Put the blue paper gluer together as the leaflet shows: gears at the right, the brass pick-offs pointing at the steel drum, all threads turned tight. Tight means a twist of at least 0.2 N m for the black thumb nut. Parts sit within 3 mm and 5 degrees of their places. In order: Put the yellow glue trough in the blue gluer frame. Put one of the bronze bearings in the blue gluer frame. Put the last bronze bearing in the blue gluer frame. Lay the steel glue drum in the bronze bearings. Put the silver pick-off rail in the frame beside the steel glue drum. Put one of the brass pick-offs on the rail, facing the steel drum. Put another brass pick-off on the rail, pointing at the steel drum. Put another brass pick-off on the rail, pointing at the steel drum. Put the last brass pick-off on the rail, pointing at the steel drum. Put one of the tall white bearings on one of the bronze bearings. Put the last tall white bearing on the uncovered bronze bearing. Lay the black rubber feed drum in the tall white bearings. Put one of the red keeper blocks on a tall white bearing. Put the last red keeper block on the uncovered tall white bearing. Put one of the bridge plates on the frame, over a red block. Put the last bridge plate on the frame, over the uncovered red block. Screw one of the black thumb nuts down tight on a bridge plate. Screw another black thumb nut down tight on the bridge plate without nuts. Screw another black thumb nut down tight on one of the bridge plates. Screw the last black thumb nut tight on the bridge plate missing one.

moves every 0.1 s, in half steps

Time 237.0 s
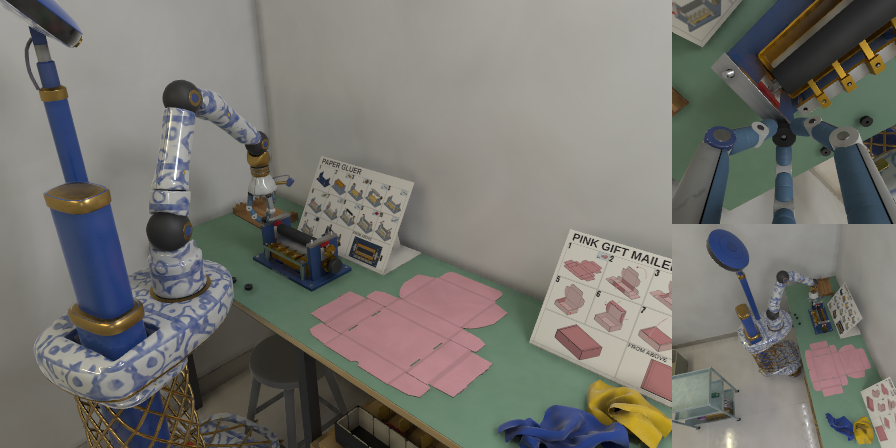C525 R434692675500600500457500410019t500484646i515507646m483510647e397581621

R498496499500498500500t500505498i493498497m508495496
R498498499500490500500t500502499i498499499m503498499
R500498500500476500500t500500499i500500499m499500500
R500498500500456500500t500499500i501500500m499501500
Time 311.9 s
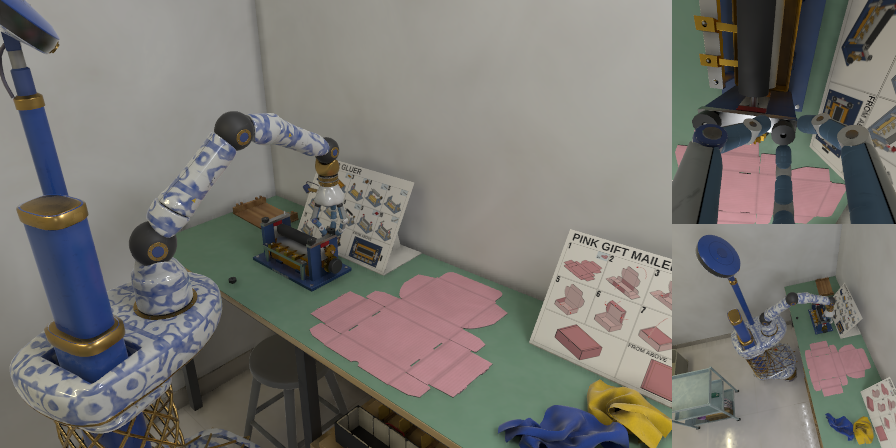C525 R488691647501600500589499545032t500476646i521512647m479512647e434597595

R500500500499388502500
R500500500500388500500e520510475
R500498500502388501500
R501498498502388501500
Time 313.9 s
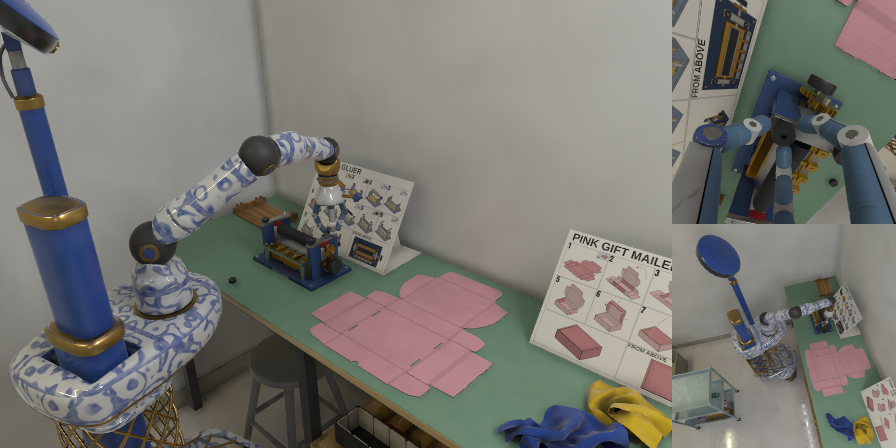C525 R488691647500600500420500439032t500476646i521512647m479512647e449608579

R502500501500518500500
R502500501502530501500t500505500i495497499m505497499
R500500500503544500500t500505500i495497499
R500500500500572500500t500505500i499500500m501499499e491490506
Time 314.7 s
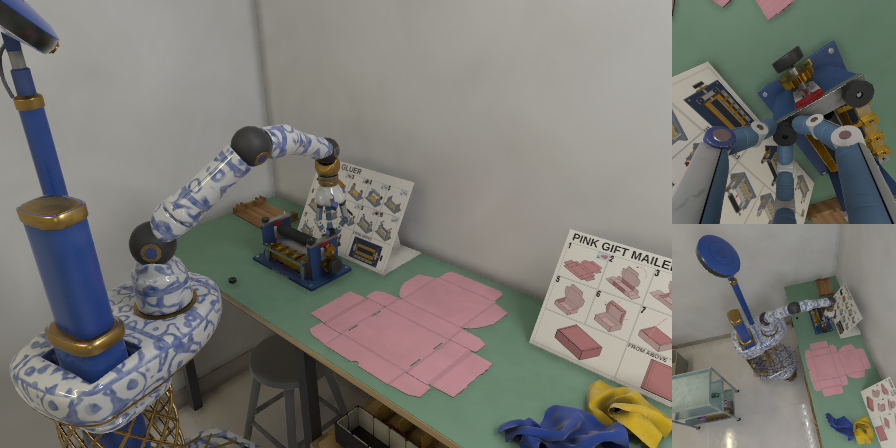C525 R488691647501600500411500545020t500483646i517508647m485510647e444603583

R500498500500616500500m514490492
R502498501500616500500i484494492e484490518
R502498501500614500500
R502498501498614499500i484495492
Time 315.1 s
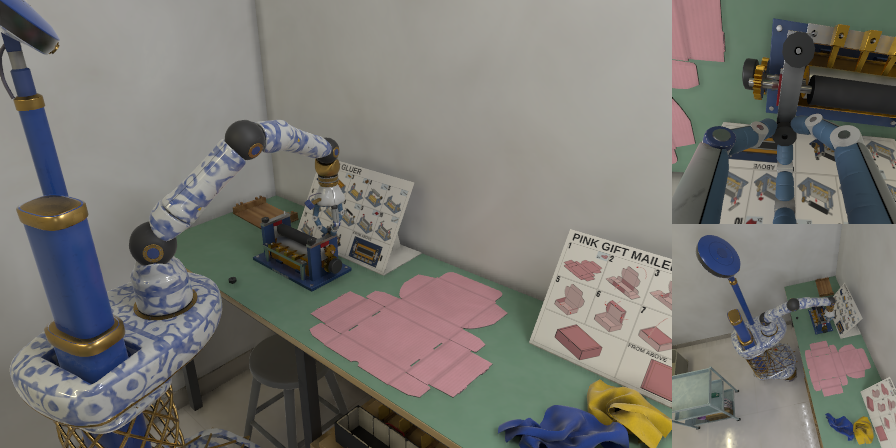C525 R488691647501600500475500597019t500483646i517507647m486510647e440600587

R502498501498616499500i484496492
R502498501500616500500
R503498500500614500500
R503498500500614500500
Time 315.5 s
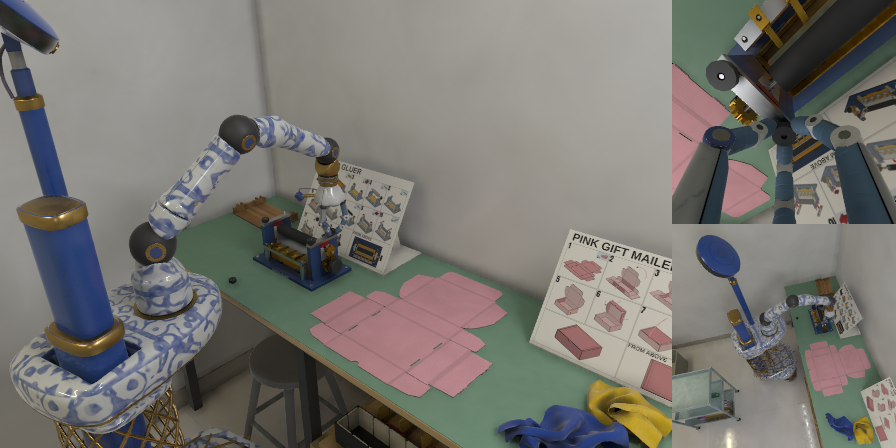C525 R488691647500600500557500582019t500483646i517507646m485509647e436598592

R503498500498616499500e488496516
R503498500498616499500
R503498500500614500500
R503498500501614498500
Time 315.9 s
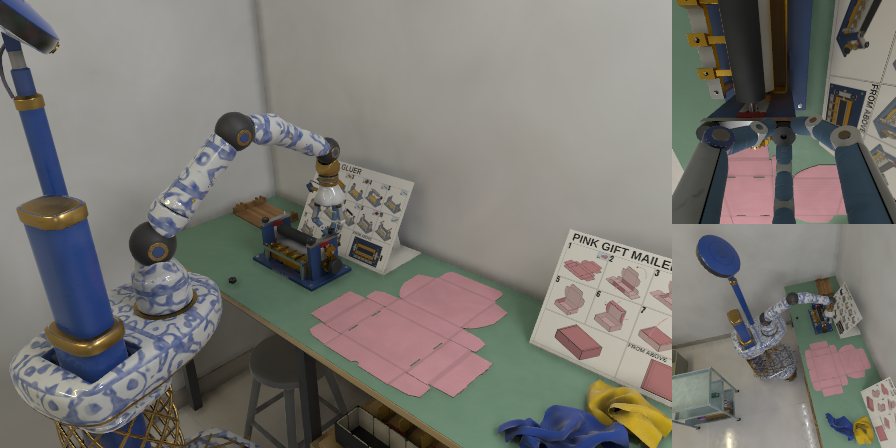C525 R488691647500600499598500521019t500482646i516507646m485509647e433597596

R503498500500616497500
R503496500498616499500
R503496500500614500500
R503498500500614500500
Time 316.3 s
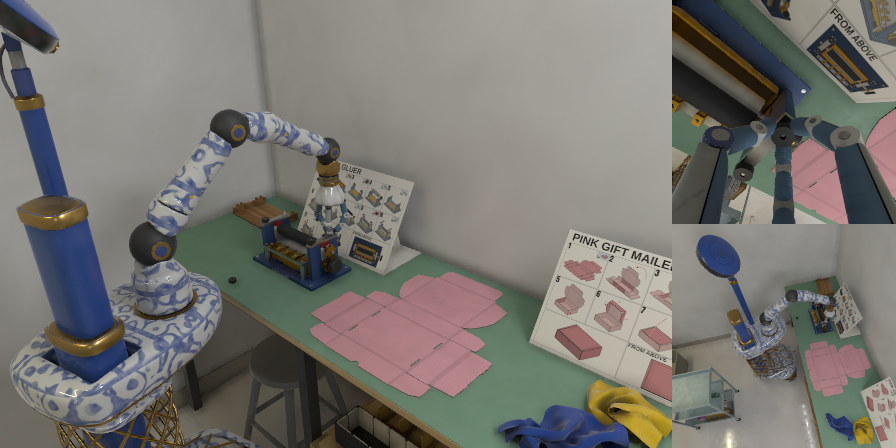C525 R488691647499600500573500432019t500482646i515508646m484508647e429597601

R503496500498616499500
R503496500498616499500
R501496498500614497500t500511495i487496494m515493492e485498514
R501496498500614497500
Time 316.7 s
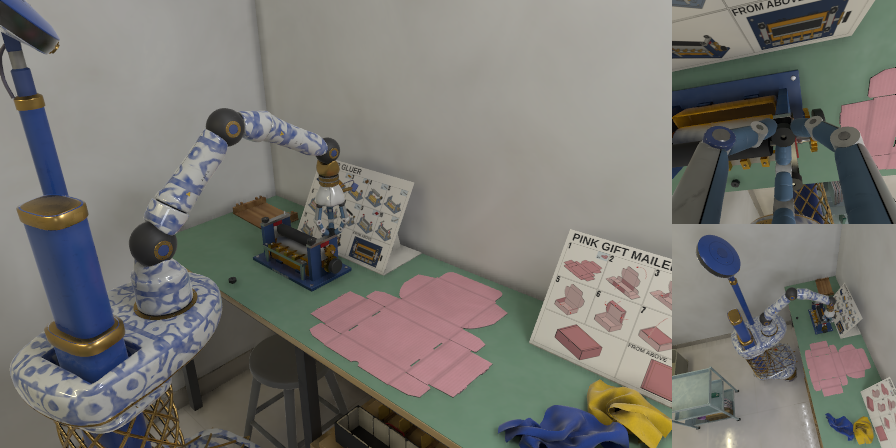C525 R488691647500600500496500400019t500483646i515508646m484509647e426597605

R501496498500614500500
R503496500500614500500
R501496498498608499500
R500496500498568499500
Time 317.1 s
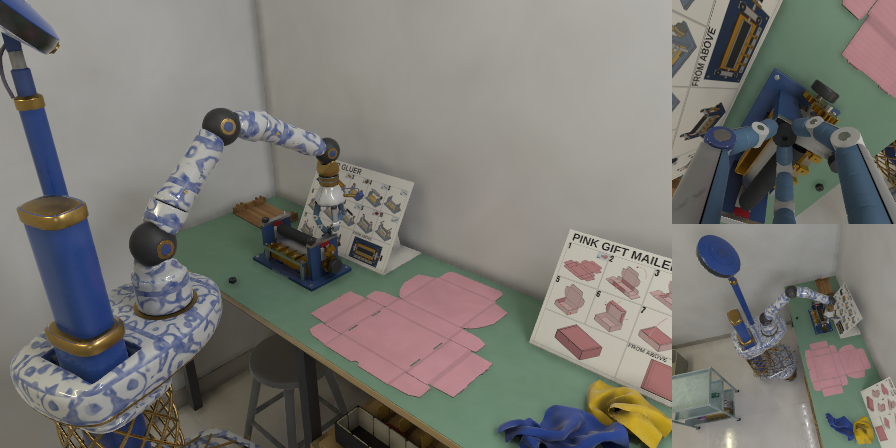C525 R488691647500600500426500433019t500484646i515509646m484510647e423598609

hold
R500496500500504500500
hold
Ri486494493m516491492
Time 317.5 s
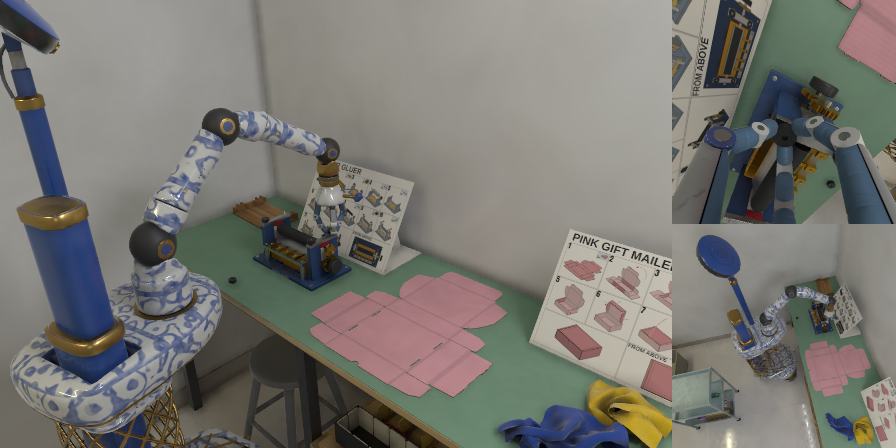C525 R488691647500600500423500437019t500484646i515509646m484510647e422598610

R500496500500496500500t500506497i489495495m512493494
R500496500500488500500t500502499i496498498m504498498
R500496500500476500500t500499500i501500500m499500500
R500498500500458500500t500499500i501500500m499501500
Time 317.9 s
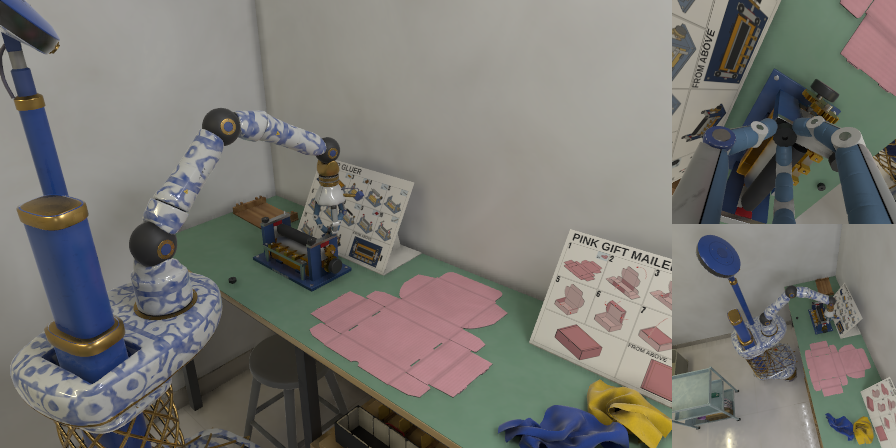C525 R488691647500600500432500427022t500483646i516510647m482510648e422598610

R500498500500438500500t500498500i502501500m499501500
R501500498500416500500t500498500i502501500m499502500
R498502499500398500500t500495500i504502500m497503500
R498500499500390500500m498502499
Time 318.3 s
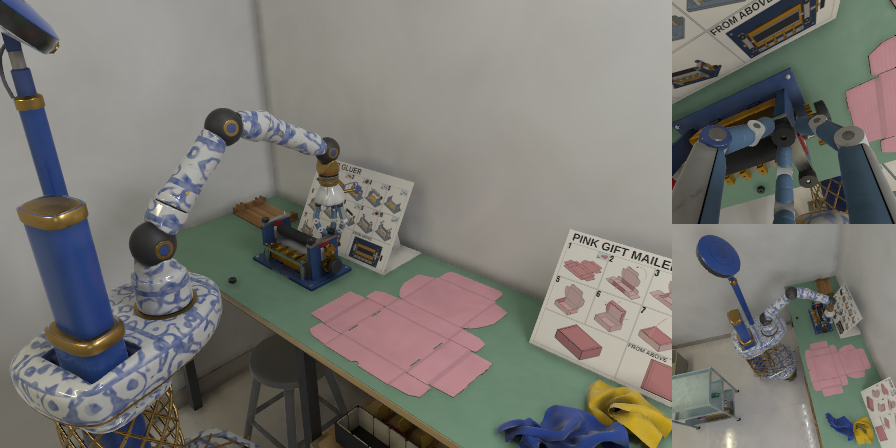C525 R488691647500600500491500400029t500479646i519511647m480513648e425597607

R500500500502388501500e521496474
R500500500502386501500t500498500m500499499
R501500498500386500500
R500500500500388500500
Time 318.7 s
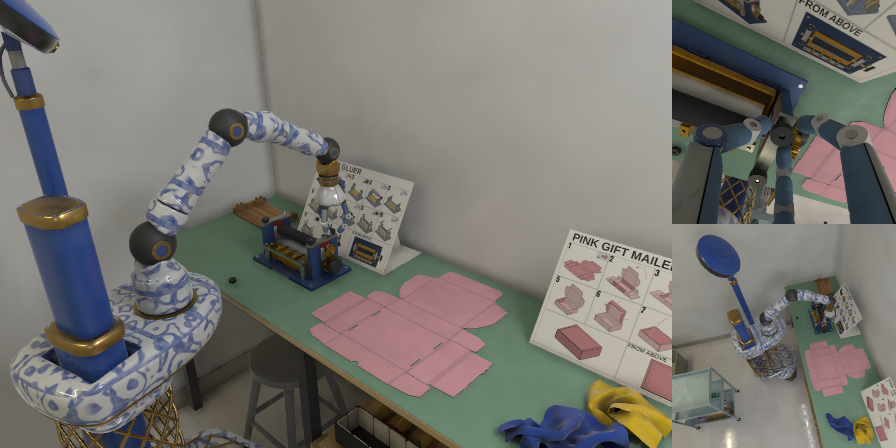C525 R488691647500600500569499427032t500476646i520512647m479512647e428597602

R500500500500388500500
R500500500500388500500
R500498500499388502500
R500500500500388503500
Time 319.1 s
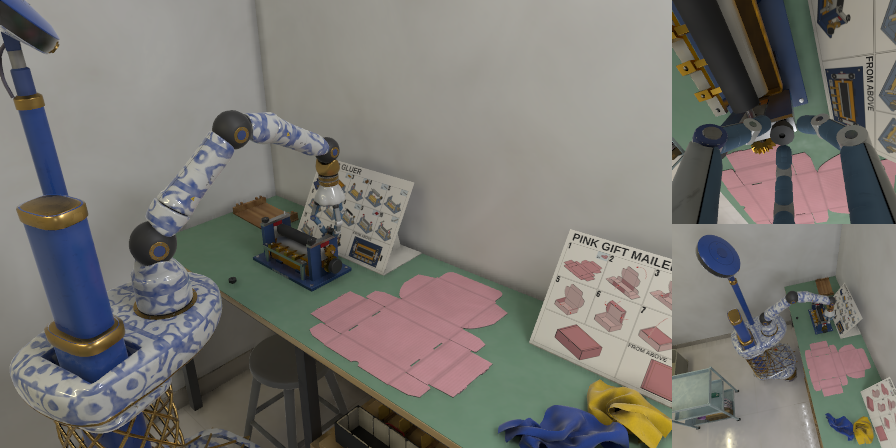C525 R488691647501600499600499503032t500476646i520512647m479512647e431597598

R500500500502388501500e521506474
R498500499500388500500
R498500499500388500500
R500500500499386502500
